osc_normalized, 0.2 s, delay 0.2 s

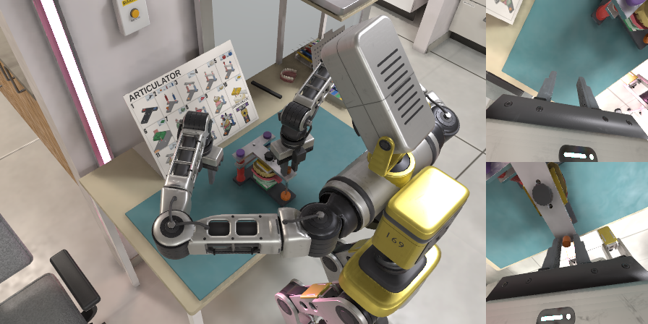R 291 38 163, 0 0 -100, -22 -98 0, 25. L 432 237 166, 0 0 -100, -89 -46 0, 40. Base. Camera -203 657 1138, 48 -43 -77, -67 -74 -1

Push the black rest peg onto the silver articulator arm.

[0.045, -0.064, 0.083, 0.000, -0.002, -0.054, 0.39, 0.000, 0.000, 0.000, 0.000, 0.000, 0.000, 0.27, 0.000, 0.000, 0.000]
